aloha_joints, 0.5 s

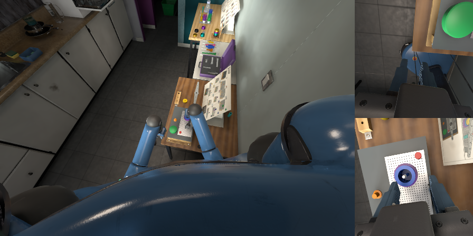R joints -6 -5 111 -8 -86 30, 479 -202 141, 35 -10 -93, -40 -91 -5, 57. L joints -30 0 106 0 -106 0, 384 42 127, 0 0 -100, -50 -86 0, 24. Torso joints 799. Base. Camera 93 -14 905, 45 -10 -89, -22 -98 0
[-0.522, -0.008, 1.854, -0.002, -1.844, -0.006, 0.26, -0.108, -0.079, 1.929, -0.137, -1.507, 0.515, 0.61, 0.799, 0.000, 0.000, 0.000]

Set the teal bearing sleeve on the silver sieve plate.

[-0.521, -0.007, 1.853, -0.002, -1.844, -0.007, 0.26, 0.223, -0.238, 2.039, -0.003, -1.474, 0.158, 0.61, 0.799, 0.000, 0.000, 0.000]
